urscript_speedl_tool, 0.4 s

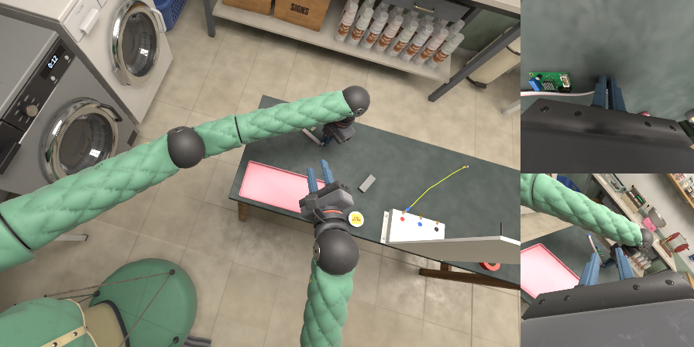R 188 579 194, -1 33 94, 61 -74 27, 30. L 297 805 373, -8 98 -16, 51 -10 -86, 6. Camera 821, 7 95 29, 100 -8 0

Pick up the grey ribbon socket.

speedl(in_tool([0.040, -0.022, 0.023, 0.14, -0.24, -0.39]), a=5) # right
rq_move(186) # right
speedl(in_tool([-0.065, 0.014, -0.145, -0.12, -0.11, 0.07]), a=5) # left
rq_move(255) # left
